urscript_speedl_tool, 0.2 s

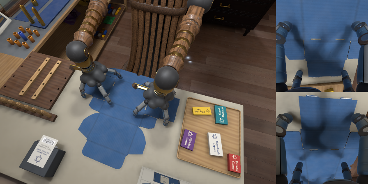R -206 717 429, 11 99 6, 88 -12 46, 195, tips 0 -110 179, 109 0 179, 0 109 179, -109 0 179. L 71 717 321, -6 99 11, -45 -13 88, 195, tips 0 110 179, 110 0 179, 0 -110 179, -110 0 179. Base. Camera 1555, -1 88 48, 100 2 0

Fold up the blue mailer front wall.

speedl(in_tool([0.001, 0.001, 0.021, 0.00, 0.00, 0.00]), a=5) # right
rq_move(0) # right
set_thumb([0.000, 0.000, 0.000]) # right
set_index([0.000, 0.000, 0.000]) # right
set_middle([0.000, 0.000, 0.000]) # right
set_ring([0.000, 0.000, 0.000]) # right
speedl(in_tool([-0.001, -0.002, 0.022, 0.00, 0.00, 0.00]), a=5) # left
rq_move(0) # left
set_thumb([0.000, 0.000, 0.000]) # left
set_index([0.000, 0.000, 0.000]) # left
set_middle([0.000, 0.000, 0.000]) # left
set_ring([0.000, 0.000, 0.000]) # left
set_base([0.000, 0.000, 0.00])
